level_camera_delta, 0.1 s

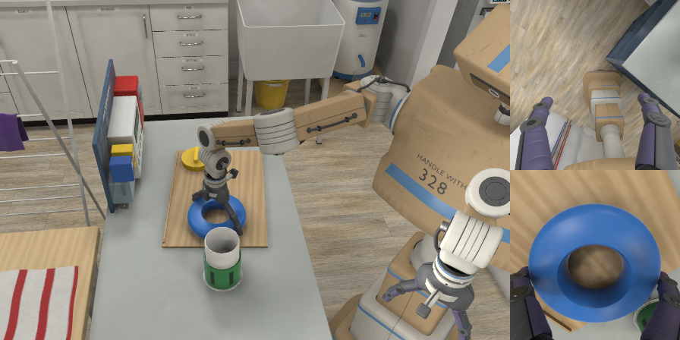R -77 1005 884, 0 100 0, 74 0 -67, 126, tips 0 -94 134, 0 93 134. L 333 741 415, 0 100 0, -74 0 67, 126, tips 0 75 146, 0 -74 147. Base. Camera 1911, 2 68 74, 100 -4 0

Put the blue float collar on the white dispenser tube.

R500500500500499500500t500524510i500463514
